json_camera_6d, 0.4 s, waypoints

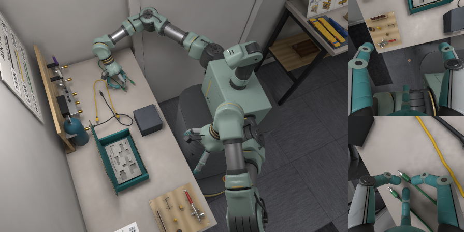R -284 -163 1366, 33 75 57, -62 -29 73, 23, tips 0 -19 133, 17 10 133, -17 10 132. L 101 123 888, -22 50 84, -65 -71 25, 142, tips 0 82 147, 71 -41 147, -71 -41 147. Base. Camera 1166, 6 -47 -88
{"right": {"position": [-0.284, -0.163, 1.366], "rotation": [-0.714, 0.596, -0.367, -0.616, -0.288, 0.733], "gripper": 0.023, "thumb": [0.000, -0.019, 0.133], "index": [0.017, 0.010, 0.133], "middle": [-0.017, 0.010, 0.132]}, "left": {"position": [0.101, 0.123, 0.888], "rotation": [-0.724, 0.492, -0.484, -0.654, -0.712, 0.254], "gripper": 0.142, "thumb": [0.000, 0.082, 0.147], "index": [0.071, -0.041, 0.147], "middle": [-0.071, -0.041, 0.147]}, "base": [0.000, 0.000, 0.000]}

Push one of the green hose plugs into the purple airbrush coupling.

{"right": {"position": [-0.284, -0.155, 1.379], "rotation": [-0.715, 0.594, -0.369, -0.617, -0.287, 0.733], "gripper": 0.023, "thumb": [0.000, -0.019, 0.133], "index": [0.018, 0.011, 0.132], "middle": [-0.017, 0.009, 0.132]}, "left": {"position": [0.101, 0.123, 0.888], "rotation": [-0.724, 0.492, -0.485, -0.654, -0.712, 0.254], "gripper": 0.142, "thumb": [0.000, 0.082, 0.147], "index": [0.071, -0.041, 0.147], "middle": [-0.071, -0.041, 0.147]}, "base": [0.000, 0.000, 0.000]}
